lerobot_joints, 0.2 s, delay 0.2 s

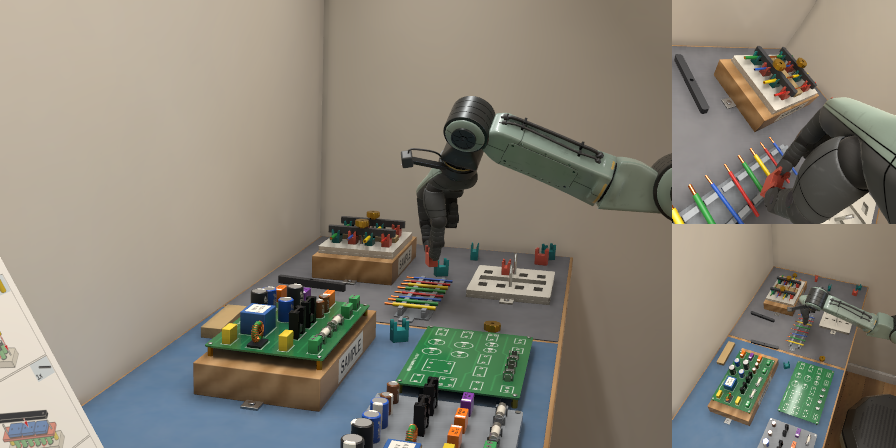R joints -9 12 98 -35 -97 64, 601 -34 953, 0 0 -100, 43 -90 0, 9, tips 20 37 148, 21 75 150, 8 55 75, -14 51 68. Torso joints 770. Base. Camera 300 1483 1320, 29 -93 -21, -95 -31 2
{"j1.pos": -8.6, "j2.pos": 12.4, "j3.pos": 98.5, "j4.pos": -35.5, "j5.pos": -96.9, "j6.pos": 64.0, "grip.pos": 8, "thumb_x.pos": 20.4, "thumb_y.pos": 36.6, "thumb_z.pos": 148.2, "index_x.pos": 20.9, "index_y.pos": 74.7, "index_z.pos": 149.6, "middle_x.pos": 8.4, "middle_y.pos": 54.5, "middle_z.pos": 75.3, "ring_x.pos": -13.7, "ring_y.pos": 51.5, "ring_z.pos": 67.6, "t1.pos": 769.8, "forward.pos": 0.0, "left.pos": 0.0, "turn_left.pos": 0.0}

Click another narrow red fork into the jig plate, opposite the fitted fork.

{"j1.pos": -8.2, "j2.pos": 12.6, "j3.pos": 100.2, "j4.pos": -36.0, "j5.pos": -99.4, "j6.pos": 64.1, "grip.pos": 0, "thumb_x.pos": 23.2, "thumb_y.pos": 57.5, "thumb_z.pos": 141.9, "index_x.pos": 23.9, "index_y.pos": 54.9, "index_z.pos": 142.6, "middle_x.pos": 8.3, "middle_y.pos": 53.9, "middle_z.pos": 75.8, "ring_x.pos": -13.7, "ring_y.pos": 51.5, "ring_z.pos": 67.5, "t1.pos": 769.8, "forward.pos": 0.1, "left.pos": 0.0, "turn_left.pos": 0.0}
